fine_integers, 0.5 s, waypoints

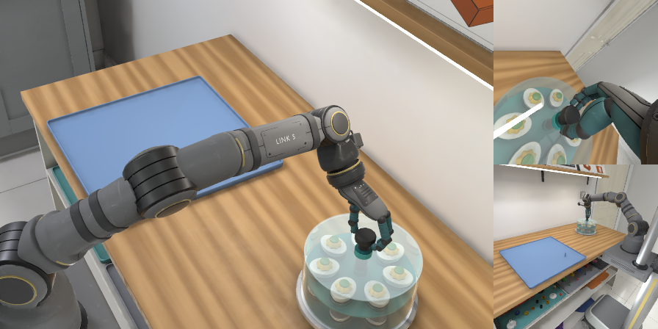R 611 -154 168, 0 0 -100, 23 -97 0, 37, tips 11 13 104, 20 63 105, 5 63 105. Base. Camera 12 -769 1021, 38 67 -64, 87 -50 0
61084,-15447,16820,-31168,-3664,-27,3693,1097,1300,10445,2025,6255,10495,511,6252,10489,0,0,0

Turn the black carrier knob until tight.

60846,-15278,16821,-24868,-19112,71,4285,1206,1146,10444,2027,6631,10497,510,6642,10489,-9,5,1
